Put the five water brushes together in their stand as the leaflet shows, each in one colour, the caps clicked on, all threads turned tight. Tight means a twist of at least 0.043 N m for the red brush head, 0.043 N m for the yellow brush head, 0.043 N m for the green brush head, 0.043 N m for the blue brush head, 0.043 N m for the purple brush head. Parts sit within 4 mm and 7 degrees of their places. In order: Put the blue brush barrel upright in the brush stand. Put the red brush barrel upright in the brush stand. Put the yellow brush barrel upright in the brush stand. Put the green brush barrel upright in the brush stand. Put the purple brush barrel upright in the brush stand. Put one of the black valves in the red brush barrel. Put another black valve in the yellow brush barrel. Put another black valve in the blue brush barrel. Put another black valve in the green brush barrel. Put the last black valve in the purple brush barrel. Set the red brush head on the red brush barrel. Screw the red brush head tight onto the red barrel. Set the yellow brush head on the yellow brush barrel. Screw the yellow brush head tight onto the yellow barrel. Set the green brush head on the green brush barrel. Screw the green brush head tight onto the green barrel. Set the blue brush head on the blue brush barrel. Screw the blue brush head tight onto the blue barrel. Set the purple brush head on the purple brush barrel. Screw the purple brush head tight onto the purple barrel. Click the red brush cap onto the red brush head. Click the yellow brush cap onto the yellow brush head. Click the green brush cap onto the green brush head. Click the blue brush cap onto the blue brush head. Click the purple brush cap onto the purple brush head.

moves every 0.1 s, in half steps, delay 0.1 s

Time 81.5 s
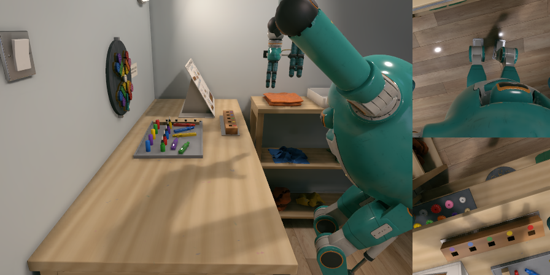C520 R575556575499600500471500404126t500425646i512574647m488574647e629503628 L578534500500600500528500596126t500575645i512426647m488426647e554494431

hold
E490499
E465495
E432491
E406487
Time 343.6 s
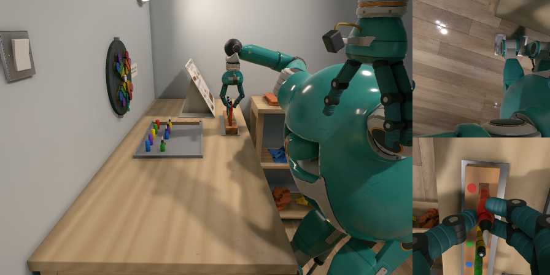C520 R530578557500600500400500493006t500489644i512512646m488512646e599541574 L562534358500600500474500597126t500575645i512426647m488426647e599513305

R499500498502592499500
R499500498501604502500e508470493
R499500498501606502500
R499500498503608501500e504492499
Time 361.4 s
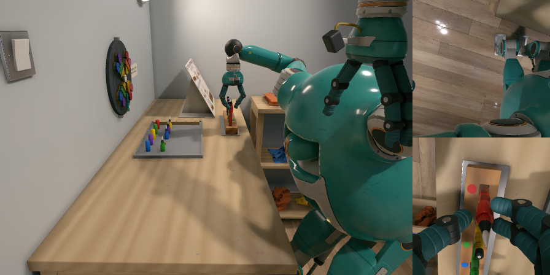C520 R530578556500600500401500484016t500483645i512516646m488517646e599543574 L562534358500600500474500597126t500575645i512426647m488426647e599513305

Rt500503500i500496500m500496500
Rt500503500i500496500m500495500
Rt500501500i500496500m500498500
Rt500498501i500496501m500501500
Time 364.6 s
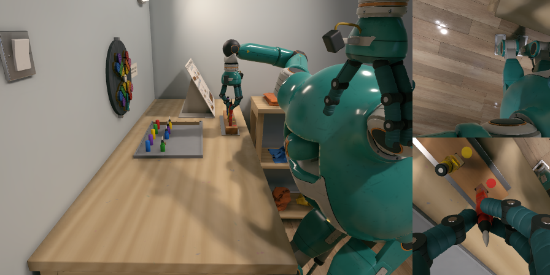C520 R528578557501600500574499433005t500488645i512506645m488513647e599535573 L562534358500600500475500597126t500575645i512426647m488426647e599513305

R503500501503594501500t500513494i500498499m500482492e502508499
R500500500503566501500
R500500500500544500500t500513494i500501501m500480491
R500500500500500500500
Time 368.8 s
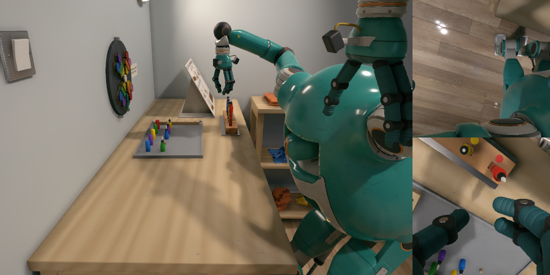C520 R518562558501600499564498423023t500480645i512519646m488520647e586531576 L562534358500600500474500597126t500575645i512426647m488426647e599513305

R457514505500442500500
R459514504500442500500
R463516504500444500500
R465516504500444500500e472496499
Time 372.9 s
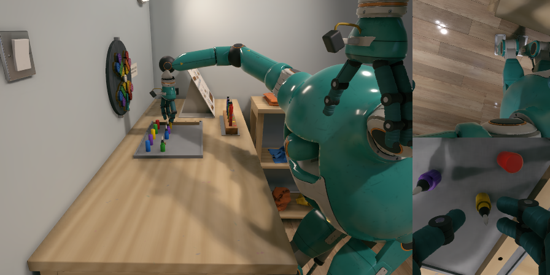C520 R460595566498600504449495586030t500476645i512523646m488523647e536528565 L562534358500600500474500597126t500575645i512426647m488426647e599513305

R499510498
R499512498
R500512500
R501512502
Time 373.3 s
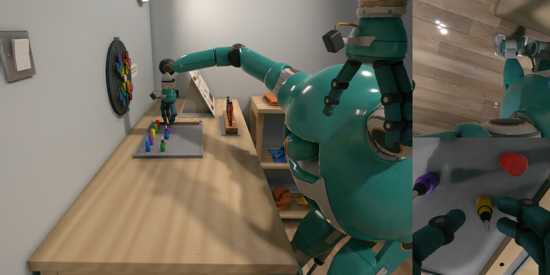C520 R460598565498600504449495586030t500476645i512523646m488523647e535528565 L562534358500600500474500597126t500575645i512426647m488426647e599513305

R500512500
R500512500
R500510500
hold
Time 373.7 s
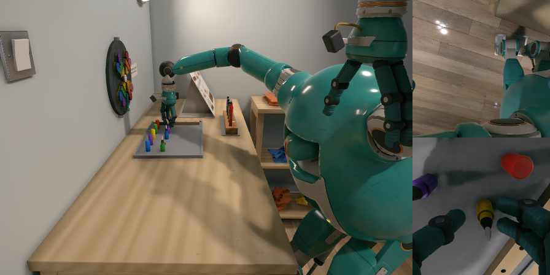C520 R460600565498600504449495586030t500476645i512523646m488523647e535528565 L562534358500600500474500597126t500575645i512426647m488426647e599513305

hold
Rt500501500i500499500m500498500
Rt500505500i500495500m500494500
hold
Rt500505500i500495500m500494500
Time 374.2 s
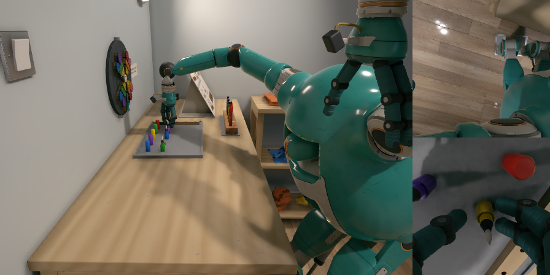C520 R460601565498600504449495586024t500479645i512520646m488519647e535528565 L562534358500600500474500597126t500575645i512426647m488426647e599513305

Rt500505500i500495500m500494500
Rt500505500i500495500m500494500
Rt500505500i500495500m500494500
Rt500505500i500495500m500494499
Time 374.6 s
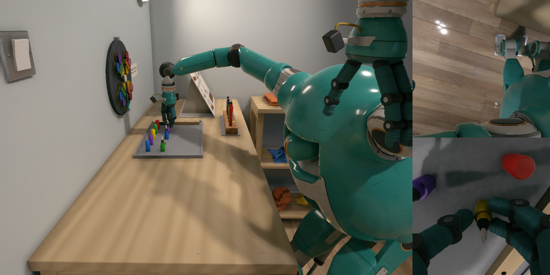C520 R460601565498600504449495586012t500485645i512514646m488513647e535528565 L562534358500600500474500597126t500575645i512426647m488426647e599513305

Rt500499500i500495500m500499499
Rt500501500i500499500m500497499
Rt500507497i500497498m500494497
Rt500511495i500494497m500490496
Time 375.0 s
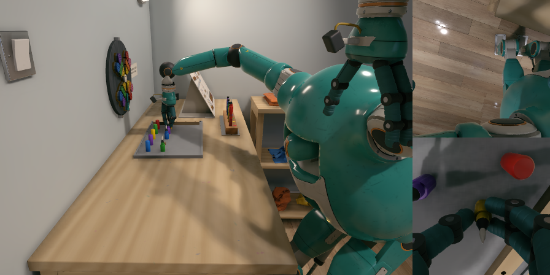C520 R460601565498600504449495586010t500485646i512512647m488512647e535528565 L562534358500600500474500597126t500575645i512426647m488426647e599513305

Rt500510496m500491497
R500492500
R500480500
R502464499500498500500
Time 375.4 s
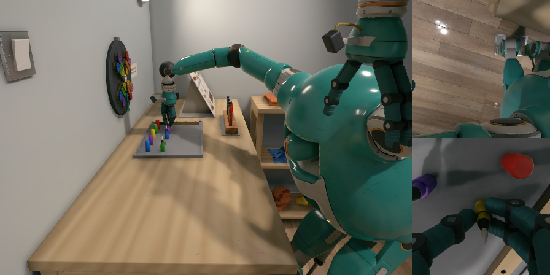C520 R460600565498600504449495586007t500487645i512511646m488511647e535528565 L562534358500600500474500597126t500575645i512426647m488426647e599514305

R504452501500496500500
R520438502500488500500
R538430506500480500500
R556424508499474498500
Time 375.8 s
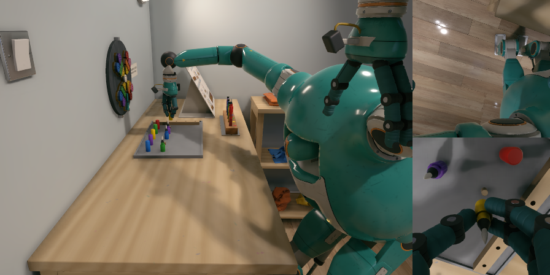C520 R463588566497600504443495582007t500487645i512511646m488511647e538528567 L562534358500600500474500597126t500575645i512426647m488426647e599513305

R565424511499468498500t500510496i500493497m500490496
R568424512499464498500t500512495i500492497m500489496
R568426512499464498500i500491497
R566428513499464498500
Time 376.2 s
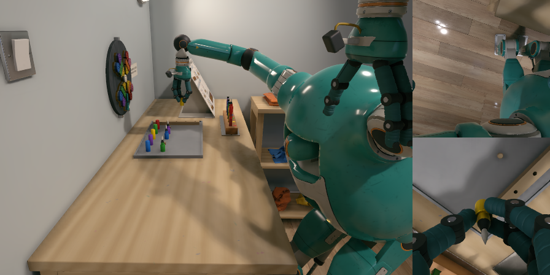C520 R477572568496600503426495567007t500487645i512511646m488511647e550532573 L562534358500600500474500597126t500575645i512426647m488426647e599514305

R567430515499464498500t500512495e544494510
R571432515499464498500e551478507
R576432516499464498500e557474505
R584444515499466498500e569470503
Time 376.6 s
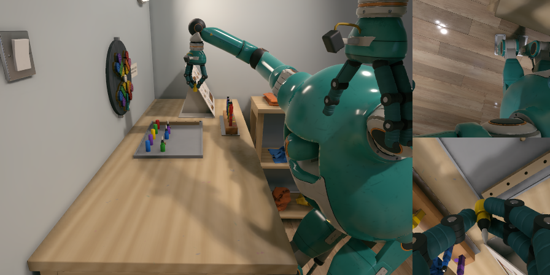C520 R492557571495600502411495544007t500487645i512511646m488511647e560532575 L562534358500600500474500597126t500575645i512426647m488426647e599513305

R593460512499470498500e587470501
R599486503499480498500e596488500
R601514496499490498500t500511496i500493497m500490496e597512500
R588538492t500512495i500492496m500489495e594520495
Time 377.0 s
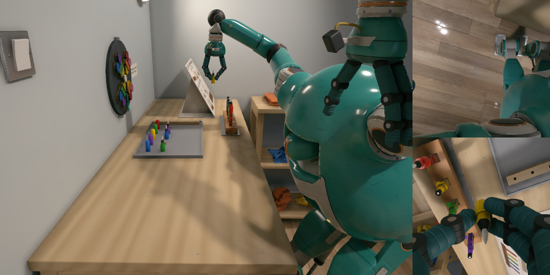C520 R513551573495600501404495527007t500487645i512511646m488511647e578528576 L562534358500600500475500597126t500575645i512426647m488426647e599513305

R575552490e588526490
R556558491e569530491
R538556493i500492497
R522548496
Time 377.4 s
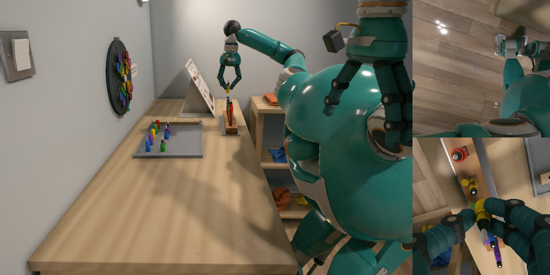C520 R528562571496600501404495526007t500487645i512511646m488511647e596533574 L562534358500600500474500597126t500575645i512426647m488426647e599513305

R508536497t500510496i500494498m500491497
R502520499t500509496i500495498m500492497
hold
hold
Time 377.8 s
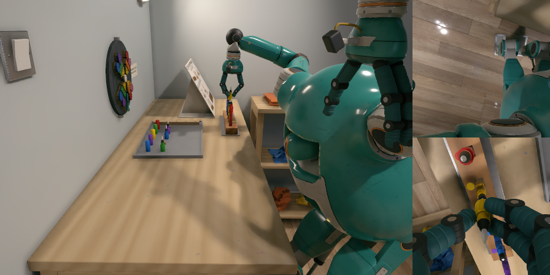C520 R529568570496600501404496526007t500487645i512511646m488511647e601538573 L562534358500600500474500597126t500575645i512426647m488426647e599513305

hold
R498504501501500497500
R496508501504500494500
R496510501504500494500
R498510501
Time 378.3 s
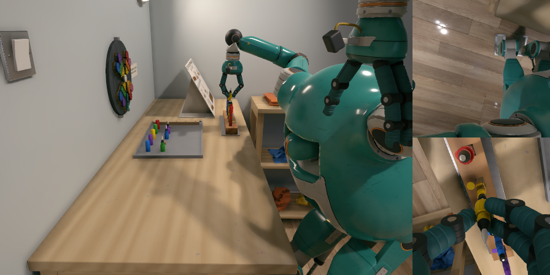C520 R529569570498600502404497526007t500487645i512511646m488511647e600537573 L562534358500600500474500597126t500575645i512426647m488426647e599513305

R500512500
R503512501
R503512501
R500512500
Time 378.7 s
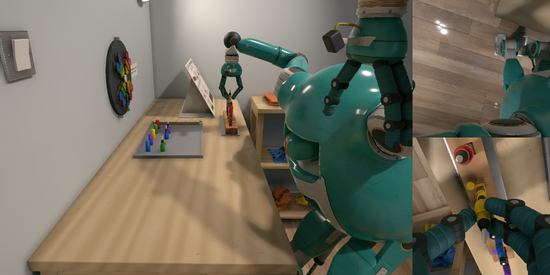C520 R529572571499600503404498526007t500487645i512511646m488511647e600537573 L562534358500600500474500597126t500575645i512426647m488426647e599513305

R500510500
R500510500
R500512500
R500512500
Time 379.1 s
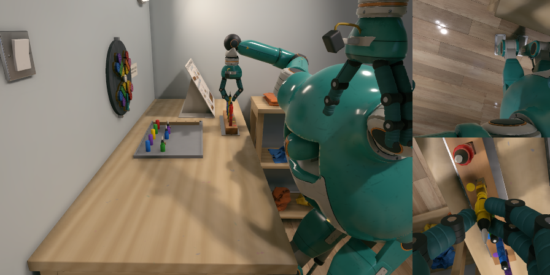C520 R529574571499600503404498526007t500487645i512511646m488511647e601538573 L562534358500600500474500597126t500575645i512426647m488426647e599513305

R500512500
R500512500
R500512500
R500498500i500493498m500490496
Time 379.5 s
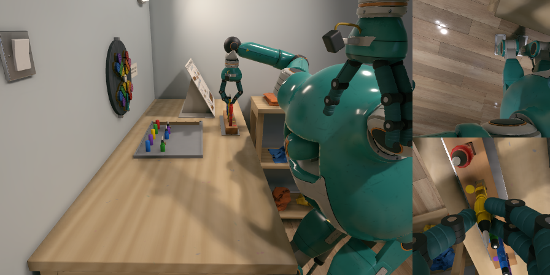C520 R529576571499600503404498526007t500488645i512511646m488511647e601539573 L562534358500600500474500597126t500575645i512426647m488426647e599513305

hold
hold
Ri500493497
hold
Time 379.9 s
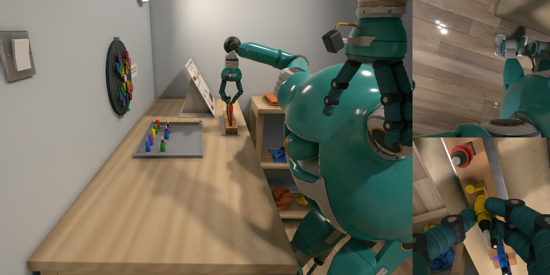C520 R529576571499600503404498526007t500488645i512511646m488511647e601539573 L562534358500600500474500597126t500575645i512426647m488426647e599513305

hold
R500500500500510500500t500508497i500494497m500491496
R500502500500530500500
R499502498502552499500
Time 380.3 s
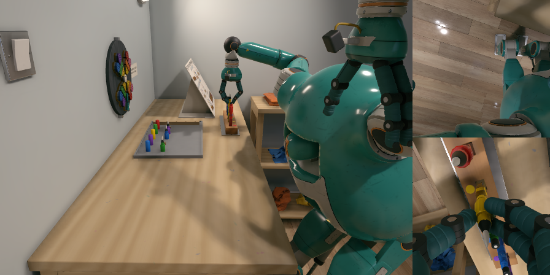C520 R529576571499600503404498529007t500487645i512511646m488511647e601539573 L562534358500600500474500597126t500575645i512426647m488426647e599513305

R499502498503572501500
R499502498501584502500i500494498
R500502500501588502500t500510496i500493498m500490496
R500502500500590500500t500511495i500492497m500489495
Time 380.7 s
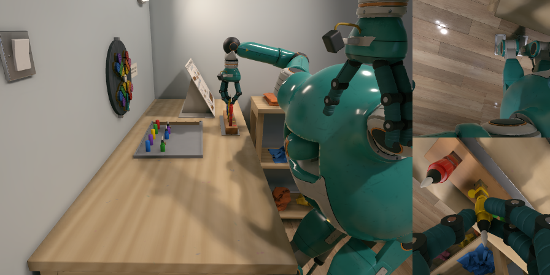C520 R529577570500600504430498571007t500487645i512511646m488511647e601536573 L562534358500600500474500597126t500575645i512426647m488426647e599513305

R499502498500590500500t500512495
R499502498503588501500
R500502500503588501500
R498502501501590502500
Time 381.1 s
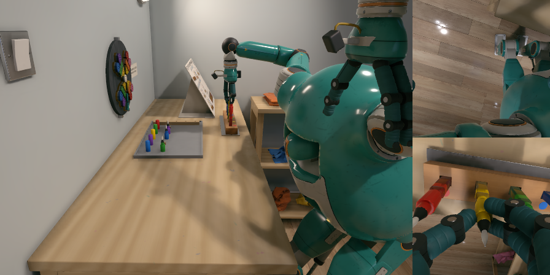C520 R529577570503600503488498599006t500487645i512511646m488511647e601533572 L562534358500600500474500597126t500575645i512426647m488426647e599513305

R498502501500590500500
R500502500500588500500
R500502500501588502500
R500502500503590501500t500510496i500493497m500490496
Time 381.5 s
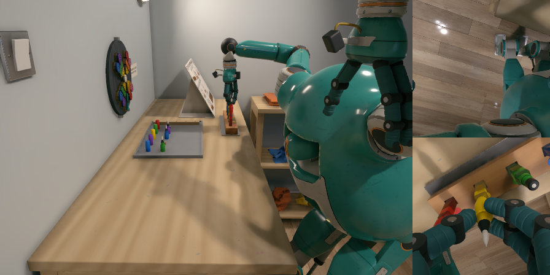C520 R529577570503600500552498586006t500487645i512511646m488511647e601529572 L562534358500600500474500597126t500575645i512426647m488426647e599513305

R498502501502590499500t500509497i500494498m500491497
R498502501500588500500t500510496i500493497m500490496
R498502501501588502500t500511495i500492497m500489496
R501502502501590502500t500512495
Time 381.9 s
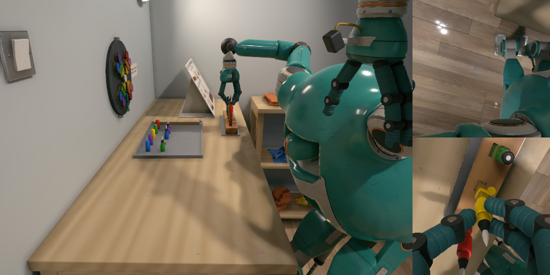C520 R528577570503600499593498536007t500487645i512511646m488511647e601526571 L562534358500600500474500597126t500575645i512426647m488426647e599513305

R501500502500590500500
R501502502502588499500m500488495
R498502501502588499500
R500502500500588500500
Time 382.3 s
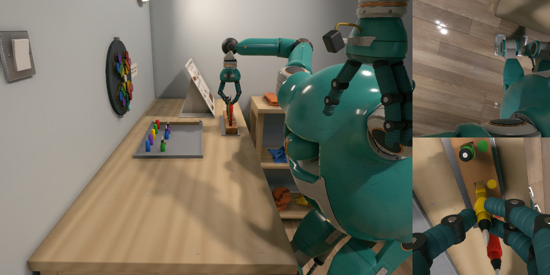C520 R528577570501600497596498471006t500488645i512511646m488511647e602522569 L562534358500600500474500597126t500575645i512426647m488426647e599513305

R501502502501590502500
R501502502503590501500
R501502502502588499500
R500502500500588500500
